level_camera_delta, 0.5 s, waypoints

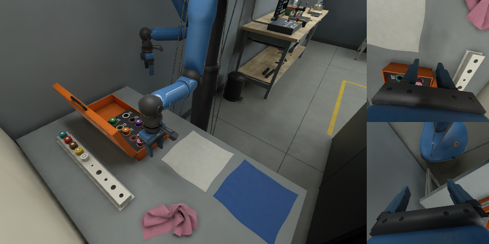R -205 569 1099, 0 100 0, 43 0 -90, 94. L -92 577 443, -1 100 1, -63 0 -77, 45. Base. Camera 701, 3 69 73, 100 -4 0

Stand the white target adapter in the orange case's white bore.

R500500500 L382513362505500506500 B500500500
